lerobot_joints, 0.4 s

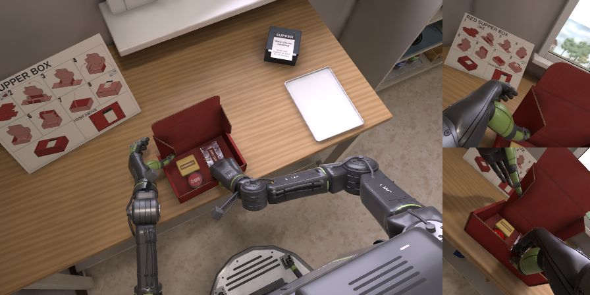R joints 42 18 -77 105 2 -80 69, 442 29 838, 15 3 -99, 97 20 15, 0, tips 16 40 124, 21 53 125, 5 51 124, -12 49 121, -28 51 109. L joints 13 25 -17 104 20 -42 79, 576 165 931, 48 -71 -51, -83 -55 -1, 76, tips 14 0 124, 21 -91 125, 4 -91 125, -12 -91 121, -28 -92 108. Torso joints 464. Base. Camera 148 166 1885, 34 -17 -92, -42 -91 1
{"right_j1.pos": 41.7, "right_j2.pos": 17.6, "right_j3.pos": -77.3, "right_j4.pos": 105.4, "right_j5.pos": 2.2, "right_j6.pos": -79.6, "right_j7.pos": 69.4, "right_grip.pos": 0, "right_thumb_x.pos": 15.5, "right_thumb_y.pos": 40.4, "right_thumb_z.pos": 123.5, "right_index_x.pos": 21.4, "right_index_y.pos": 52.9, "right_index_z.pos": 125.1, "right_middle_x.pos": 4.7, "right_middle_y.pos": 51.4, "right_middle_z.pos": 123.7, "right_ring_x.pos": -12.0, "right_ring_y.pos": 49.3, "right_ring_z.pos": 120.7, "right_little_x.pos": -27.9, "right_little_y.pos": 50.6, "right_little_z.pos": 109.0, "left_j1.pos": 13.1, "left_j2.pos": 25.4, "left_j3.pos": -16.8, "left_j4.pos": 103.7, "left_j5.pos": 20.1, "left_j6.pos": -41.8, "left_j7.pos": 79.4, "left_grip.pos": 79, "left_thumb_x.pos": 14.1, "left_thumb_y.pos": -0.1, "left_thumb_z.pos": 124.4, "left_index_x.pos": 20.9, "left_index_y.pos": -90.6, "left_index_z.pos": 125.1, "left_middle_x.pos": 4.2, "left_middle_y.pos": -90.9, "left_middle_z.pos": 124.9, "left_ring_x.pos": -12.2, "left_ring_y.pos": -91.1, "left_ring_z.pos": 121.2, "left_little_x.pos": -27.6, "left_little_y.pos": -92.4, "left_little_z.pos": 108.1, "t1.pos": 463.9, "forward.pos": 0.0, "left.pos": 0.0, "turn_left.pos": 0.0}

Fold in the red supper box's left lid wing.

{"right_j1.pos": 41.2, "right_j2.pos": 17.6, "right_j3.pos": -77.7, "right_j4.pos": 104.4, "right_j5.pos": 2.1, "right_j6.pos": -79.0, "right_j7.pos": 69.6, "right_grip.pos": 0, "right_thumb_x.pos": 18.2, "right_thumb_y.pos": 69.8, "right_thumb_z.pos": 108.8, "right_index_x.pos": 19.4, "right_index_y.pos": 33.8, "right_index_z.pos": 116.2, "right_middle_x.pos": 5.1, "right_middle_y.pos": 44.4, "right_middle_z.pos": 120.2, "right_ring_x.pos": -11.2, "right_ring_y.pos": 44.4, "right_ring_z.pos": 118.2, "right_little_x.pos": -27.8, "right_little_y.pos": 51.4, "right_little_z.pos": 109.0, "left_j1.pos": 18.3, "left_j2.pos": 30.2, "left_j3.pos": -21.8, "left_j4.pos": 99.0, "left_j5.pos": 32.7, "left_j6.pos": -38.0, "left_j7.pos": 73.2, "left_grip.pos": 78, "left_thumb_x.pos": 16.9, "left_thumb_y.pos": -1.3, "left_thumb_z.pos": 123.9, "left_index_x.pos": 20.9, "left_index_y.pos": -90.5, "left_index_z.pos": 125.2, "left_middle_x.pos": 4.3, "left_middle_y.pos": -90.3, "left_middle_z.pos": 125.3, "left_ring_x.pos": -12.5, "left_ring_y.pos": -90.4, "left_ring_z.pos": 121.8, "left_little_x.pos": -27.7, "left_little_y.pos": -92.9, "left_little_z.pos": 108.2, "t1.pos": 463.7, "forward.pos": 0.0, "left.pos": 0.1, "turn_left.pos": 0.0}
